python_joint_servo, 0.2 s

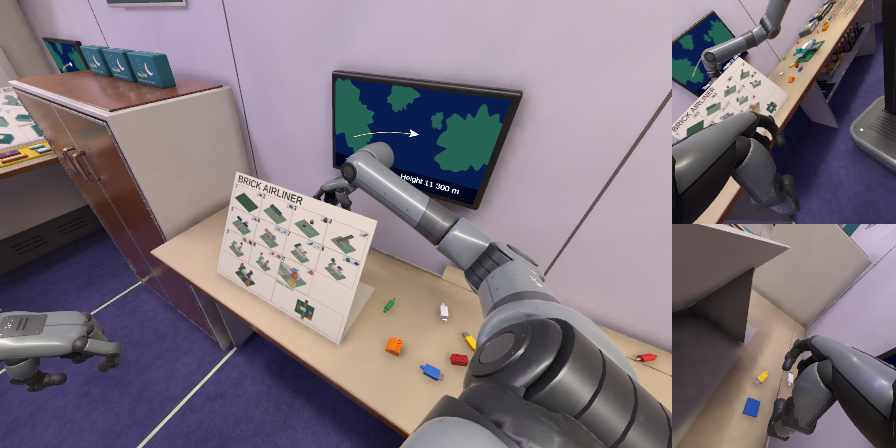R joints 23 59 -7 89 64 -67 -4, 637 -448 924, 3 1 -100, 97 23 3, 25, tips 17 18 107, 27 75 109, 6 44 75, -13 40 66. L joints 81 74 -79 110 129 -59 -59, 507 132 951, 0 0 -100, 17 99 0, 26, tips 17 -17 108, 27 -75 109, 6 -44 75, -13 -40 67. Torso joints 622. Base. Head -38 38. Camera 119 -53 1389, 62 -49 -62, -62 -79 0
right.servo_j([0.400, 1.031, -0.119, 1.549, 1.124, -1.165, -0.071])
right.gripper.move(0.025)
right.move_thumb(0.017, 0.018, 0.107)
right.move_index(0.027, 0.075, 0.109)
right.move_middle(0.006, 0.044, 0.075)
right.move_ring(-0.013, 0.040, 0.066)
left.servo_j([1.408, 1.297, -1.377, 1.917, 2.247, -1.024, -1.035])
left.gripper.move(0.026)
left.move_thumb(0.017, -0.017, 0.108)
left.move_index(0.027, -0.075, 0.109)
left.move_middle(0.006, -0.044, 0.075)
left.move_ring(-0.013, -0.040, 0.067)
torso.move(0.622)
base.move(0.000, 0.000, 0.000)
head.move(-0.663, 0.662)

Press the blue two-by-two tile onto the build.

right.servo_j([0.375, 0.963, -0.165, 1.479, 1.083, -1.058, -0.129])
right.gripper.move(0.026)
right.move_ring(-0.013, 0.040, 0.067)
left.servo_j([1.408, 1.298, -1.377, 1.918, 2.248, -1.024, -1.035])
left.move_ring(-0.013, -0.040, 0.066)
head.move(-0.662, 0.662)
